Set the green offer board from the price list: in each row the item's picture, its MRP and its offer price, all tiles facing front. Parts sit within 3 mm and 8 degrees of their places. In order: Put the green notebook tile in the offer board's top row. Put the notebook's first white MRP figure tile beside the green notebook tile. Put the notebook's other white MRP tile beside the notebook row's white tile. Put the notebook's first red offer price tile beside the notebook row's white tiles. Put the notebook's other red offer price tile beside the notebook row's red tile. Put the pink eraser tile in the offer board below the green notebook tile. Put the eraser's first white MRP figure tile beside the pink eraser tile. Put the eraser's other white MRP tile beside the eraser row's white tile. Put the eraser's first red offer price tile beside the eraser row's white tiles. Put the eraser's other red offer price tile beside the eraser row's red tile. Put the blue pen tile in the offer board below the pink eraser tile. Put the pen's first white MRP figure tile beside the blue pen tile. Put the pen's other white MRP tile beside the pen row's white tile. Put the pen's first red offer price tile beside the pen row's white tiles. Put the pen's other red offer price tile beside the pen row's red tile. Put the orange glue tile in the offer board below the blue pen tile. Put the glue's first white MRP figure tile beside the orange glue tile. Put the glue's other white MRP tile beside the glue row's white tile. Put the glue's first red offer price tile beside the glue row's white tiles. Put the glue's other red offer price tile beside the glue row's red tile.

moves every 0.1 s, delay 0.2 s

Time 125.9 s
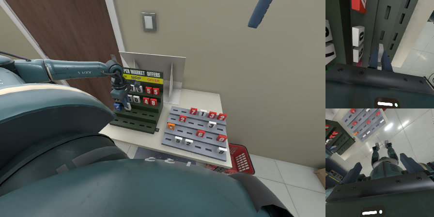C547 R537510278501600500581499441110e578473218 L443616355500600500477500403011e390538308 E537547

L500502500
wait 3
L500501500
L499503500499499499500
L499505499
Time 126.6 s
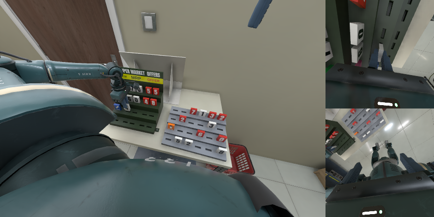C547 R537511278501600500581499441110e578473218 L443618356500600500477500403011e390538308 E537547

L499505499
L500505500
L500506500
L500507500
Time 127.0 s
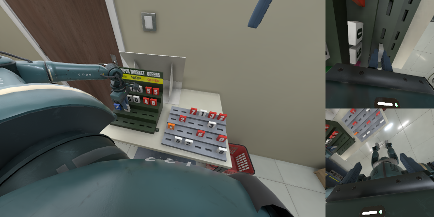C547 R537510278501600500581499441110e578473218 L442619355501600499478499403011e390539308 E537547

L500506501
L500505501
hold
hold
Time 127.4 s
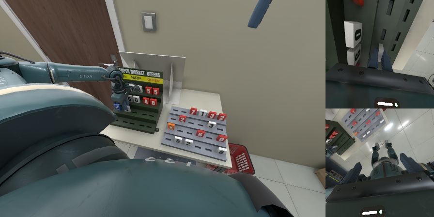C547 R537510278501600500581499441110e578473218 L443622355501600499478499403011e391539309 E537547

hold
L500500501
hold
hold
hold
L500500500500500500500
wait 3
L500500500500500500513
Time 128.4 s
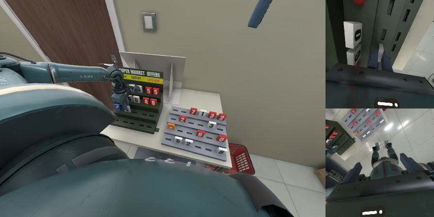C547 R537510278501600500581499441110e578473218 L443622355501600498477499403011e391539309 E537547

hold
hold
hold
L500499500
L500496500
